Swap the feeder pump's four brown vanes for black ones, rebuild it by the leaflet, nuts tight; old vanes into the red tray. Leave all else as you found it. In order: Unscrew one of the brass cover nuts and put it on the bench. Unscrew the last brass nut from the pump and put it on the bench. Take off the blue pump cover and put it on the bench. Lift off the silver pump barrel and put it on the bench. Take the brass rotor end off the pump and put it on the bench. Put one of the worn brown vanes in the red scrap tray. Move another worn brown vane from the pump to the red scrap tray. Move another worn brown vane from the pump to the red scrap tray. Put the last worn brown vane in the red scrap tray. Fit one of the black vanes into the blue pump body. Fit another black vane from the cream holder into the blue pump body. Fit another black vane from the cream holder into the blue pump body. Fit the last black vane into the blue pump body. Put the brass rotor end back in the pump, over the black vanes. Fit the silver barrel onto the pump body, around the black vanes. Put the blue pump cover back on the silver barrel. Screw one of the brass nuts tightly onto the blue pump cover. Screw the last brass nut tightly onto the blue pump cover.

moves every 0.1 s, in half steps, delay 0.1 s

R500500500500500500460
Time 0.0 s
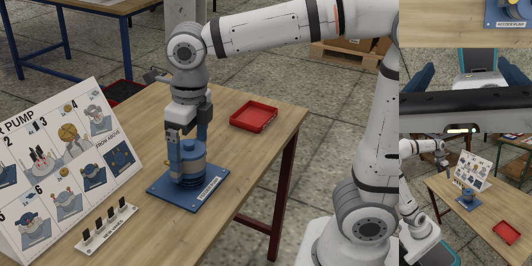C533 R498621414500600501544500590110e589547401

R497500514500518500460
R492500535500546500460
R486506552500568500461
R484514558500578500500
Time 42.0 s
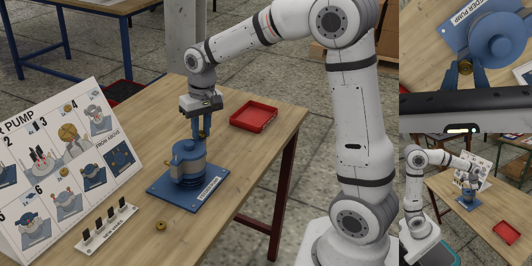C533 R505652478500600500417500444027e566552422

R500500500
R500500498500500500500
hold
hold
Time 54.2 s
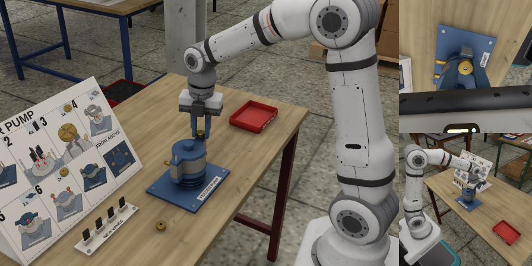C533 R505651478500600501600500498025e567552421

R501500502500380500500
R501500502500382498500
R500500502500382498500
R500502502500380500500
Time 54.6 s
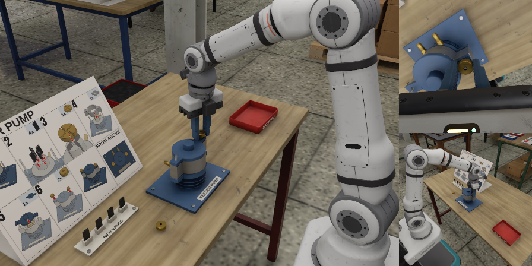C533 R505651478500600501568500573025e567552422

R500502502500380500500
R500502502500380500500
R500502502500380500500
R500502502500380500500
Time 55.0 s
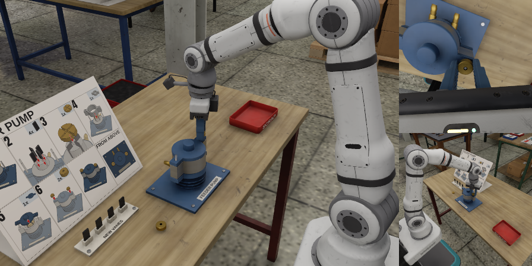C533 R505651478500600500491500600025e567552422

R500502502500382500500
R500502500500382500500
R500502500500380500500
R500502500500380500500
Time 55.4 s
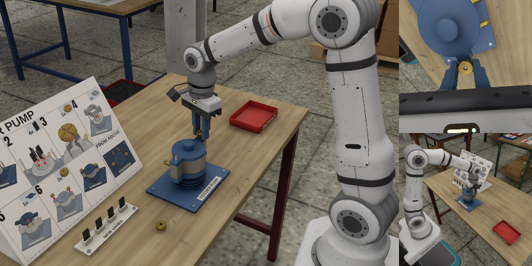C533 R505651478500600501420500560025e567552422

R500502500500380500500
R500502500500382500500
R500502500500382500500
R500502500500388500510
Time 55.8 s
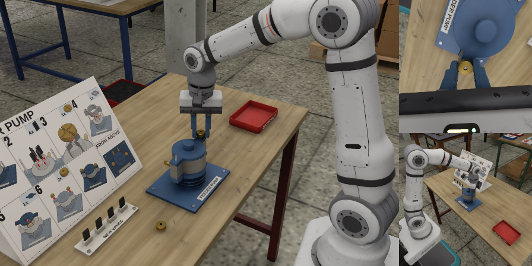C533 R505651478500600501402500481025e567552422

R502502500500426500508
R502502500500470500500
hold
hold
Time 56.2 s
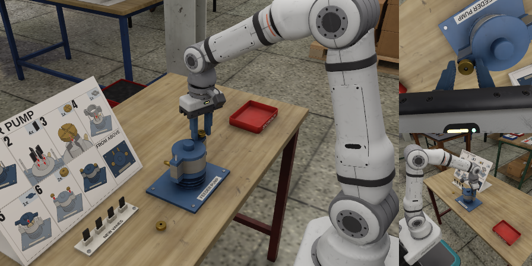C533 R505652478500600501418501442033e567552422

hold
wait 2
R500500500500546500500
R500500500500592500500
R500500500500616500500
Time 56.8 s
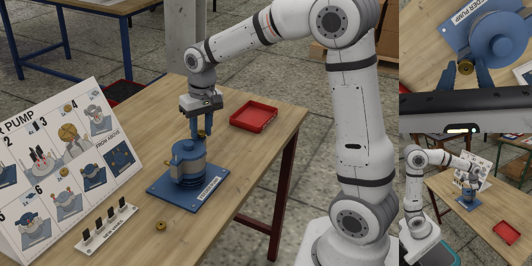C533 R505652478500600501405500470033e567552422

R500500500500618500500
R500500500500618500500
R500500500500618500500
R500498500500618500500
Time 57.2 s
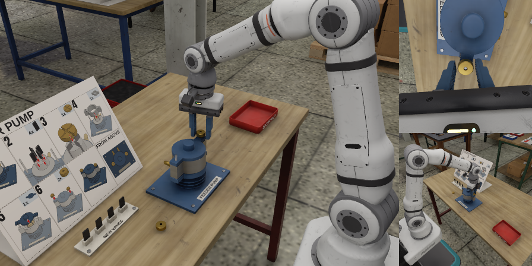C533 R505652478500600501414500550033e567552422

R500498500500618500500
R500500500500618500500
R500500500500616500500
R500500500500616500500
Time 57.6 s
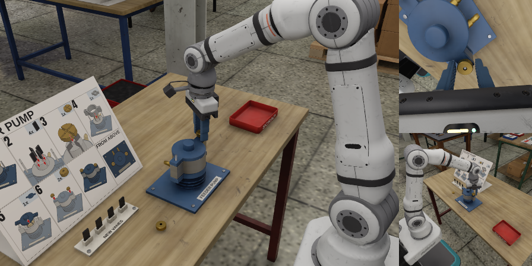C533 R505652478500600501480499598033e567552422

R500500500500618500500
R500500500500618500500
R500500500500618500500
R500500500500618500500
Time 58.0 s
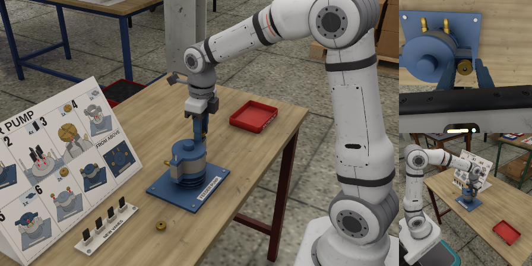C533 R505652478500600501559499581033e566552422

R500500500500618500500
R500500500500618500500
R500498500500618500500
R500498500500618500500
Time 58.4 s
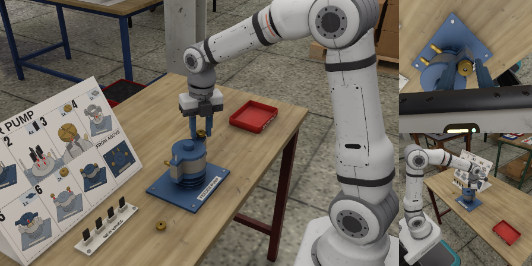C533 R505652478500600501599500510033e566552422

R500500500500618500500
R500500500500618500500
R500500500500618500500
R500500500502616500500
